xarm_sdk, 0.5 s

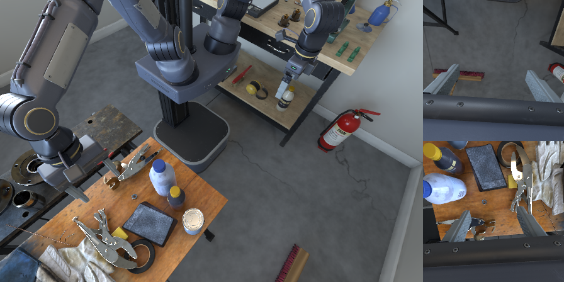R 291 -655 218, 25 0 -97, -2 -100 0, 76. L 480 -43 237, 0 0 -100, 0 100 0, 110. Camera 579 -636 717, -28 44 -86, 77 63 7
right.set_servo_cartesian([291.2, -655.1, 218.3, -179.9, -14.3, -0.9])
right.set_gripper_position(585)
left.set_servo_cartesian([479.6, -43.4, 237.1, 179.9, -0.1, 180.0])
left.set_gripper_position(850)

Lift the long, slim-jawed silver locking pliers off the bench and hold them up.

right.set_servo_cartesian([283.1, -739.9, 138.5, -179.8, -24.5, -2.0])
right.set_gripper_position(539)
left.set_servo_cartesian([479.4, -43.3, 237.1, 179.9, 0.0, 180.0])
